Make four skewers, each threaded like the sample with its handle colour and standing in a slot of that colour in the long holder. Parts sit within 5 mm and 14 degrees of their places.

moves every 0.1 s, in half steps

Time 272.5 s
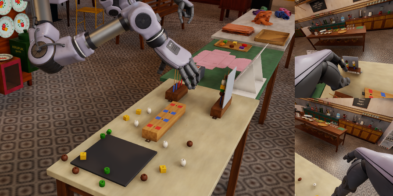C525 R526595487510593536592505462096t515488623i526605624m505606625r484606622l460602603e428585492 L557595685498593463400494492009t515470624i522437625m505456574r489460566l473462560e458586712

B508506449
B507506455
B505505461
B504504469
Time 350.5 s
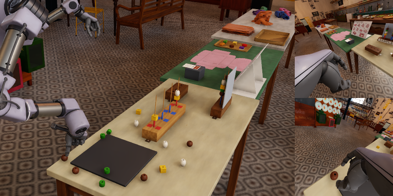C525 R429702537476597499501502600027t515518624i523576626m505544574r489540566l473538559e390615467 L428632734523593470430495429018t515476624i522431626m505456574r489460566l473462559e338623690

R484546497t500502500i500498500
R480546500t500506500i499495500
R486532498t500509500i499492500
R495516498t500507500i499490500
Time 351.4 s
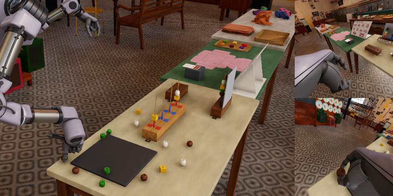C525 R426711536476597498501502600012t515527624i522565626m505544574r489540566l473538559e384621473 L428632734523593470430495429018t515476624i522431626m505456574r489460566l473462559e338623690

R500496500m500500497r500500497l500500497
R502478501m500500497r500500497
R509458504t501508498m500500497l500500498
R530444520500504500500m500500497r500500497l500500498
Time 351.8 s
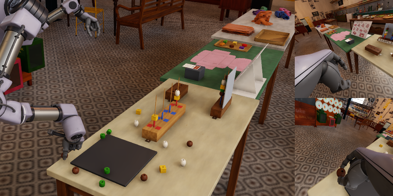C525 R427706536476597498501502600011t514528624i522564625m505544569r489540561l473538556e385619471 L428632734523593470430495429018t515476624i522431626m505456574r489460566l473462559e338623690

R553438537500508500500
R567442550500510500500m500500497r500501497l500501498
R573446552500510500500
R578450555500512500500
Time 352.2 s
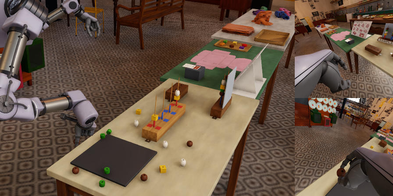C525 R440694546476597500507502600011t514528624i522564625m505544566r488541558l473539553e395620470 L428632734523593470430495429018t515476624i522431626m505456574r489460566l473462559e338623690

R580454556500512500500m500500497r500501498l500501498
R580456560500512500500
R579456559500510500500
R578456557500510500500
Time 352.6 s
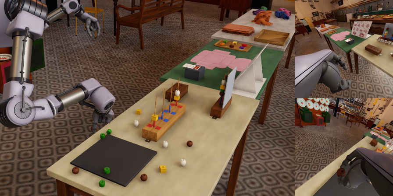C525 R456684558476597502516502599011t514528624i522564625m505544563r488542556l472540552e405630480 L428632734523593471430495429018t515476624i522431626m505456574r489460566l473462559e338623690

R580456556500512500500
R580458556500512500500
R581458558500512500500
R579456558501510498500
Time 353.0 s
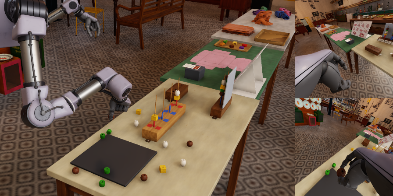C525 R474675570476597504524502597011t514528624i522564625m505544563r488542556l472540551e417639497 L428632734523593471430495429018t515476624i522431626m505456574r489460566l473462559e338623690

R579456558501510498500
R580456556498512499500
R580458556498512499500
R581456558500512500500
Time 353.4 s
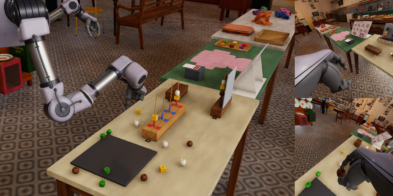C525 R488667580476597505531502595011t514528624i522564625m505544563r488542556l472540551e430642516 L428632734523593471430495429018t515476624i522431626m505456574r489460566l473462559e338623690

R581456558501512498500
R582458557499512497500
R582460557498512499500
R587462554500512500500
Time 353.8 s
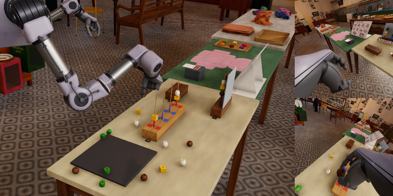C525 R508657594476597507540503592011t514528624i522564625m505544563r488542556l472540551e443639535 L428632734523593471430495429018t515476624i522431626m505456574r489460566l473462559e338623690

R587468550501510498500
R592476550499512497500
R592486550499512497500
R576498545499510497500
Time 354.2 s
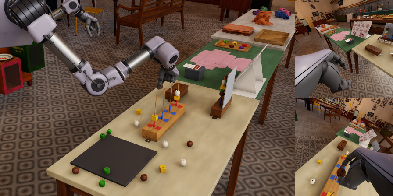C525 R524652603477597509546503589011t514528624i522564625m505544563r488542556l472540551e456628550 L428632734523593471430495429018t515476624i522431626m505456574r489460566l473462559e338623690

R560506538499508497500
R538512528t503508498m500501500r500501500l500501499
R523510517501504498500
R510506507
